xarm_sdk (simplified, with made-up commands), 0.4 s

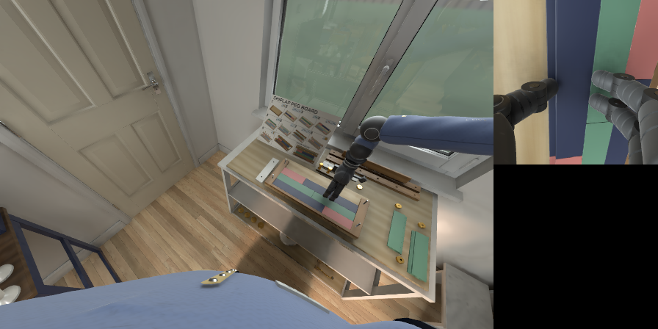R 636 -294 803, -18 9 -98, -90 40 20, 38, tips 0 -32 177, 15 28 178, -15 28 178. Base. Camera 132 11 1518, 63 15 -76, 23 -97 -1
arm.set_servo_cartesian([636.4, -294.1, 802.8, 168.6, 0.3, -114.1])
arm.set_gripper_position(210)
arm.move_thumb(0.0, -32.4, 177.2)
arm.move_index(15.2, 27.9, 177.9)
arm.move_middle(-15.2, 27.7, 177.9)
base.move(0.0, 0.0, 0.0)

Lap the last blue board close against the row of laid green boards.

arm.set_servo_cartesian([638.4, -294.8, 805.2, 169.7, 0.5, -114.1])
arm.set_gripper_position(174)
arm.move_thumb(0.0, -25.5, 175.2)
arm.move_index(15.2, 27.5, 178.1)
arm.move_middle(-15.2, 27.4, 178.1)
